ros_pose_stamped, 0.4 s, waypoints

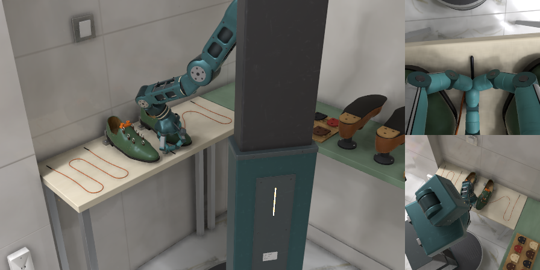R 306 259 -3, 0 1 -100, 0 100 1, 2, tips 0 -9 136, 8 5 136, -8 5 136. Base. Camera -1230 386 934, 86 -14 -49, -17 -99 -1
pose: {position: {x: 0.3060, y: 0.2587, z: -0.0027}, orientation: {x: -0.002, y: 1.000, z: 0.003, w: 0.001}}
gripper: {position: 0.0018}
thumb: {thumb_x: 0.0000, thumb_y: -0.0092, thumb_z: 0.1359}
index: {index_x: 0.0080, index_y: 0.0046, index_z: 0.1359}
middle: {middle_x: -0.0079, middle_y: 0.0046, middle_z: 0.1360}
base: {forward: 0.0000, left: 0.0000, turn_left: 0.000}

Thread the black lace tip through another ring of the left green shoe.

pose: {position: {x: 0.3055, y: 0.2580, z: -0.0045}, orientation: {x: -0.002, y: 1.000, z: 0.003, w: 0.000}}
gripper: {position: 0.0000}
thumb: {thumb_x: 0.0000, thumb_y: -0.0025, thumb_z: 0.1364}
index: {index_x: 0.0031, index_y: 0.0019, index_z: 0.1365}
middle: {middle_x: -0.0030, middle_y: 0.0018, middle_z: 0.1365}
